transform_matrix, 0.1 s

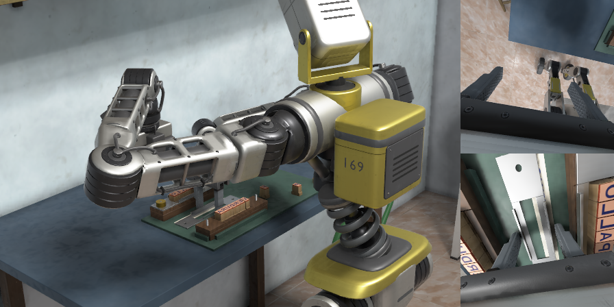R 484 -72 22, 0 -1 -100, 100 2 0, 58. L 287 295 272, 0 0 -100, 0 -100 0, 110. Base. Camera -811 1214 895, 64 -68 -37, -74 -68 -3
right matrix: -0.021 1.000 0.001 0.484 1.000 0.021 -0.006 -0.072 -0.006 0.000 -1.000 0.022; gripper: 0.058
left matrix: 1.000 0.000 0.000 0.287 0.000 -1.000 0.000 0.295 0.000 0.000 -1.000 0.272; gripper: 0.110
base: 0.000 0.000 0.000

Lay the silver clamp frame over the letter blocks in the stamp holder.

right matrix: -0.020 1.000 0.002 0.484 1.000 0.020 -0.006 -0.072 -0.006 0.002 -1.000 0.022; gripper: 0.018
